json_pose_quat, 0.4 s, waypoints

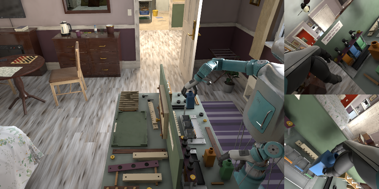R 491 -236 288, -13 -12 -98, 99 -1 -13, 47, tips 15 15 125, 21 78 125, 4 78 125. L 412 327 238, 20 -5 -98, -95 25 -21, 60, tips 15 -9 125, 21 -84 125, 4 -85 125. Base. Camera 822 940 1050, 1 -84 -54, -100 0 -2
{"right": {"position": [0.491, -0.236, 0.288], "rotation": [0.005, -0.706, -0.703, 0.088], "gripper": 0.047, "thumb": [0.015, 0.015, 0.125], "index": [0.021, 0.078, 0.125], "middle": [0.004, 0.078, 0.125]}, "left": {"position": [0.412, 0.327, 0.238], "rotation": [0.064, -0.606, 0.789, -0.082], "gripper": 0.060, "thumb": [0.015, -0.009, 0.125], "index": [0.021, -0.084, 0.125], "middle": [0.004, -0.085, 0.125]}, "base": [0.000, 0.000, 0.000]}

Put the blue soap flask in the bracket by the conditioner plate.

{"right": {"position": [0.491, -0.237, 0.288], "rotation": [0.005, -0.706, -0.703, 0.087], "gripper": 0.033, "thumb": [0.016, 0.028, 0.123], "index": [0.021, 0.070, 0.124], "middle": [0.004, 0.073, 0.124]}, "left": {"position": [0.411, 0.326, 0.238], "rotation": [0.064, -0.606, 0.789, -0.081]}, "base": [0.004, 0.027, 0.000]}
